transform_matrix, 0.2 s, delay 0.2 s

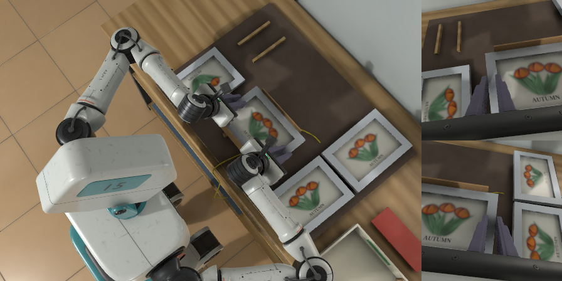R 498 -110 891, 63 0 -78, 0 -100 0, 17. L 497 102 890, 63 0 -78, 1 -100 0, 17. Base. Camera 162 -298 2160, 14 27 -95, 79 -61 -5
right matrix: 0.775 0.000 0.632 0.498 0.002 -1.000 -0.003 -0.110 0.632 0.003 -0.775 0.891; gripper: 0.017
left matrix: 0.779 0.007 0.627 0.497 0.006 -1.000 0.005 0.102 0.627 0.000 -0.779 0.890; gripper: 0.017
base: 0.000 0.000 0.000

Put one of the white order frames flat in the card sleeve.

right matrix: 0.797 0.001 0.603 0.499 0.000 -1.000 0.001 -0.109 0.603 -0.001 -0.797 0.870; gripper: 0.000
left matrix: 0.801 0.009 0.598 0.499 0.008 -1.000 0.004 0.101 0.598 0.002 -0.801 0.869; gripper: 0.000
